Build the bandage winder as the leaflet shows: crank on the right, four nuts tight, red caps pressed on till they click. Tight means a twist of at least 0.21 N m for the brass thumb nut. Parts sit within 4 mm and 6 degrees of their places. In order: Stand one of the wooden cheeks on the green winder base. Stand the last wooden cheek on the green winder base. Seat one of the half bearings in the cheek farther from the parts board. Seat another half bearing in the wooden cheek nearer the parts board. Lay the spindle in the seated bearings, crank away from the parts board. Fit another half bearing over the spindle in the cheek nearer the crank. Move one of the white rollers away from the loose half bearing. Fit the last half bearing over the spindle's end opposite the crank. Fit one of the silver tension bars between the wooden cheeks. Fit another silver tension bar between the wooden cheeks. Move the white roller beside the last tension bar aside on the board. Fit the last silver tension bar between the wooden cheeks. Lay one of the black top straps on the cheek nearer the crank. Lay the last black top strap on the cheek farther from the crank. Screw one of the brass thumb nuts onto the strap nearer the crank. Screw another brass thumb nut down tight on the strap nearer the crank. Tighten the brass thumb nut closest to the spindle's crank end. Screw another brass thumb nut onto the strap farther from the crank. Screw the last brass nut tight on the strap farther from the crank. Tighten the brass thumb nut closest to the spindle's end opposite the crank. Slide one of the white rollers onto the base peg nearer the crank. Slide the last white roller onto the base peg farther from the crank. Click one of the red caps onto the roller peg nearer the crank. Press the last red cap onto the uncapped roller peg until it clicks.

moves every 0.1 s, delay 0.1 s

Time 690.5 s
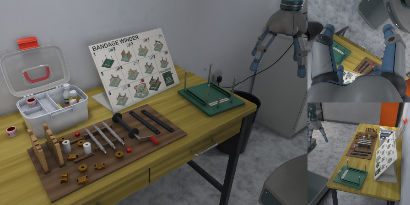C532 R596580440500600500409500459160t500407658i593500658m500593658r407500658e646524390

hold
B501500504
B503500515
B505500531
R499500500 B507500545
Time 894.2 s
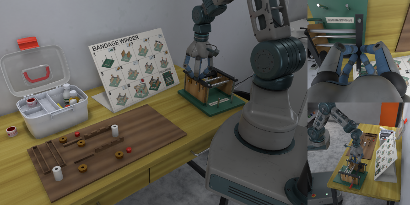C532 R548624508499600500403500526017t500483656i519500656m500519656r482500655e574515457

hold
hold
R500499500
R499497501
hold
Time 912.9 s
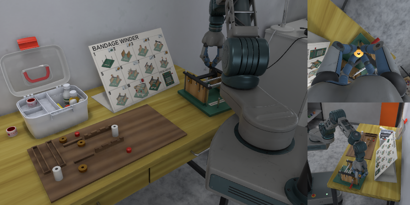C532 R570625544500600500547500412021t500480656i520500656m500520656r480500656e568529479

R499499499500475500500t500499500i501500500m500501500r499500500
R499499500500454500500t500497500i503500500m500503500r497500500
R500500500500443500500t500496499i503500499m500504499r496500499
R500500500500441500500i502500499e509498502
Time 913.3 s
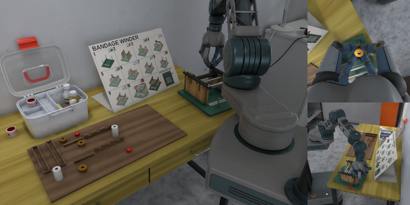C532 R570624544500600500582500442026t500477657i524500657m500522657r478500657e568528479

R500500500500442500500r498500500
R501500500500442500500
R500500500500441500500t500499501i501500501m500501501r498500501
R500500500500441500500i502500501m500502501r498500501
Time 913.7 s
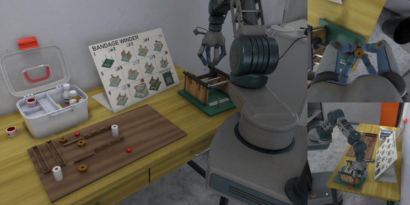C532 R570624544500600500597500526031t500475656i525500656m500525656r476500656e571528479

R501500500499442500500t500499501m500502501
R500501500499442500500r498500501
R500500500500442500500t500499500
R500500500500442500500
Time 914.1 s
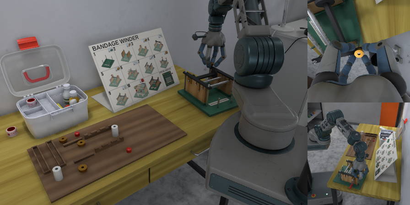C532 R570625544500600500542500591034t500474657i526500657m500526657r474500657e573528479

R500500500500442500500i501500501m500501501e509503500
R500500500500441500500
R501500500500441500500
R499500500499442500500
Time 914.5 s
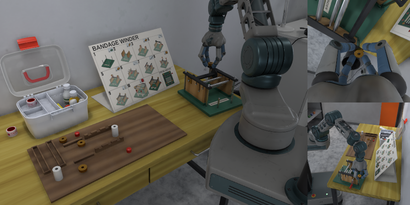C532 R570625544500600500458500591035t500473657i527500658m500527658r473500658e576529479

R499500500499442500500
R500500500500442500500
R501500500500442500500
R500500500500441500500
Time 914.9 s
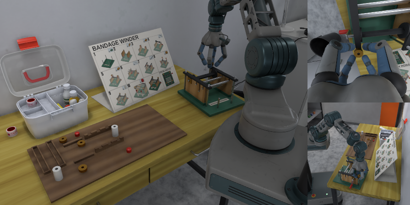C532 R570625544501600500404501526035t500473657i527500658m500527658r473500658e578530479

R500500500500441500500
R500499499500442500500
R499499499500442500500e506504499
R500500500500445500500
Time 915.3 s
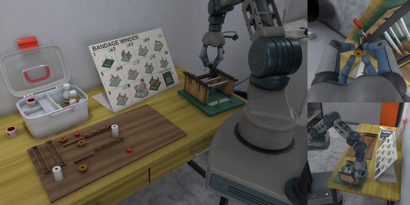C532 R570625544501600500418500443035t500473657i527500658m500527658r473500658e580531479

R501500500500466500500
R500500500500488500500
hold
hold
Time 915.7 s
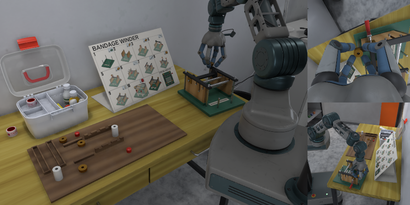C532 R570625544501600500448500414035t500473657i527500658m500527658r473500658e581532478

Rt500504501i494500500m500494500r505500500
hold
Rt500505500r505500500
Rt500504498i495500498m500495498r505500498
Rt500506497i492500496m500492496r509500496
